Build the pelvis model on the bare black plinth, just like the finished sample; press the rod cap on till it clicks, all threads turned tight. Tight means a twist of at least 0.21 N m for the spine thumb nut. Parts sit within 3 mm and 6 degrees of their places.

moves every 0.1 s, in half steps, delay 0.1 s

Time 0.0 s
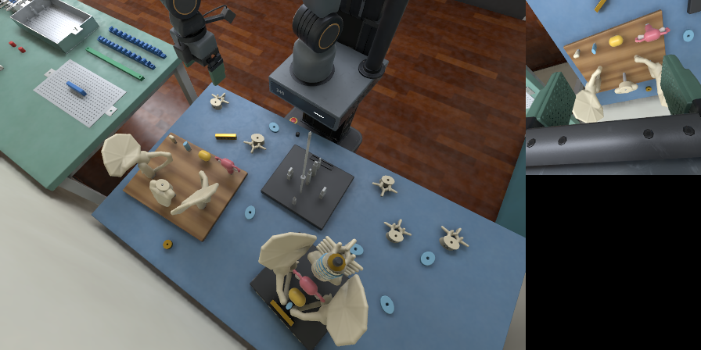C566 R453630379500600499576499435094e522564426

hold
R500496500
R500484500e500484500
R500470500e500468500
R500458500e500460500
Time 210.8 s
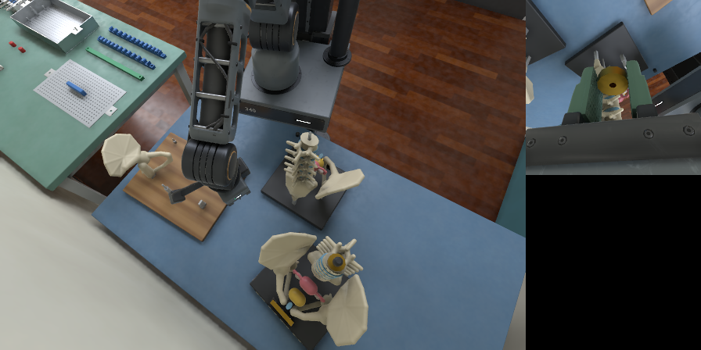C566 R476643305501599516441488580029e490551370

R591410536491448495500
R594414538488448495500
R595420541487446494500
R593438545488444495500
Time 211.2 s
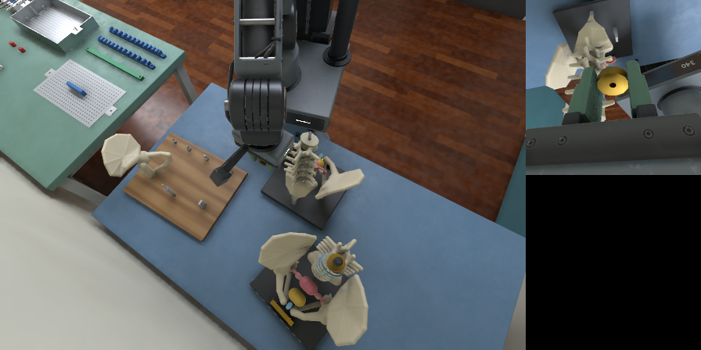C566 R496624313499600508415495553029e498544389

R588460546490444496500
R569486540494454498500
R544504529497468500500
R522508514500482500500
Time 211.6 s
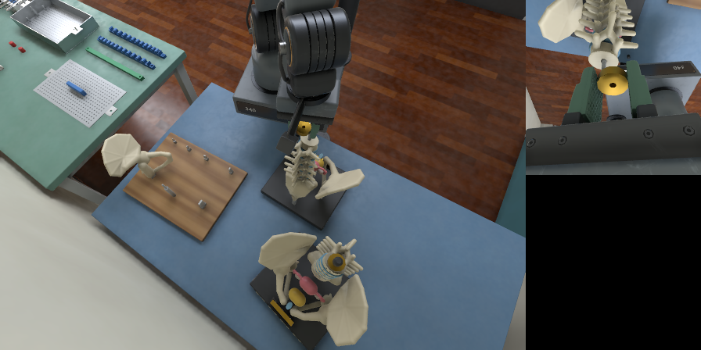C566 R514615323500600500401500517029e499542403

hold
hold
R500498500
hold
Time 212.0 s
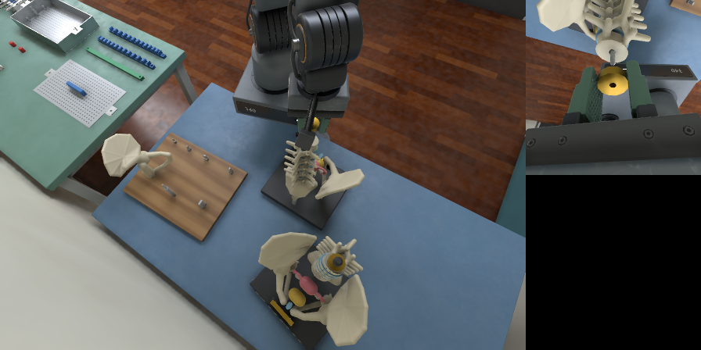C566 R517616325500600500400500509029e499542404

hold
R500512500
R500522500499500499500
R500524500
R500520500
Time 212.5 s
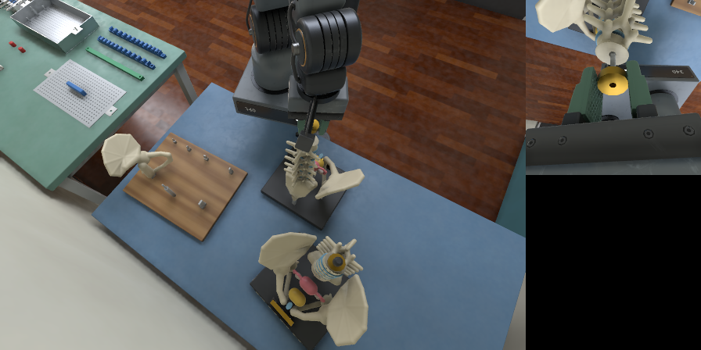C566 R517618325500600500400500509029e499542404

R500522500
R500526500
R501528501
R501522501500506500500
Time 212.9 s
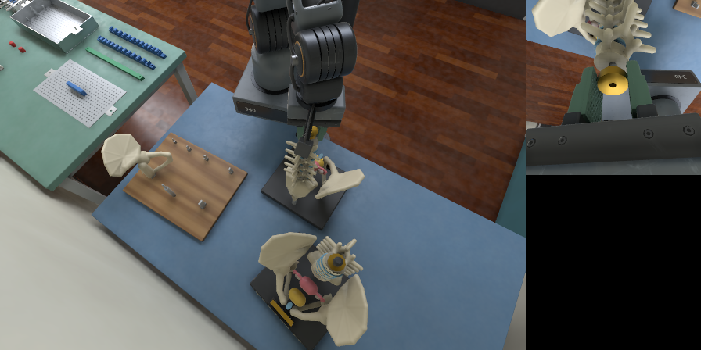C566 R517623325500600500400500509029e499542402

R501512501500544500500
R504506501500586500500
R504506501501606499500
R504506501501610499500
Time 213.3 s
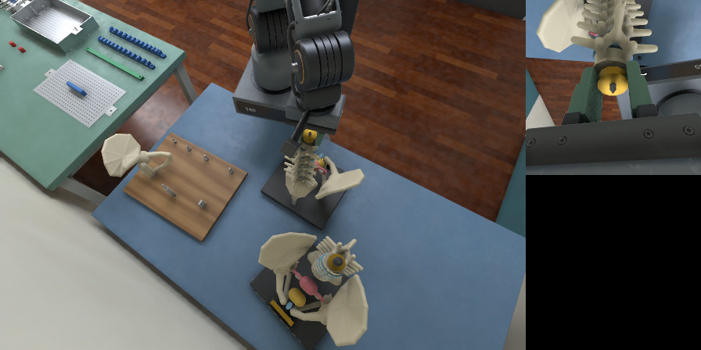C566 R517626325500600499408500540029e499542401

R503506500500612500500
R503504500500610500500
R503504500500610500500
R503504500499610499500
